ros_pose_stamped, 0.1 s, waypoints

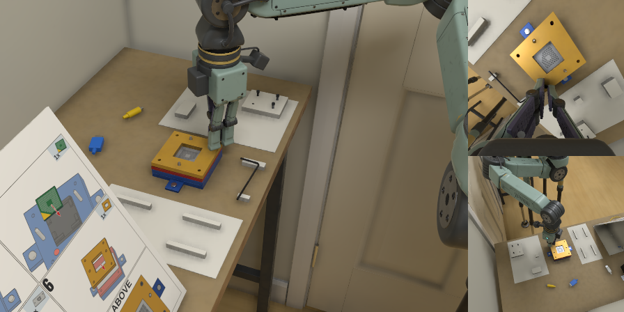R 579 -237 45, 0 0 -100, 59 -81 0, 5. Base. Camera 494 461 594, 6 -76 -64, -99 -10 3
pose: {position: {x: 0.5786, y: -0.2371, z: 0.0455}, orientation: {x: 0.951, y: 0.310, z: 0.002, w: 0.001}}
gripper: {position: 0.0052}
base: {forward: 0.0000, left: 0.0000, turn_left: 0.000}

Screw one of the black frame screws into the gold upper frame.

pose: {position: {x: 0.5788, y: -0.2377, z: 0.0465}, orientation: {x: 0.950, y: 0.312, z: 0.002, w: 0.001}}
gripper: {position: 0.0152}
base: {forward: 0.0000, left: 0.0009, turn_left: 0.000}
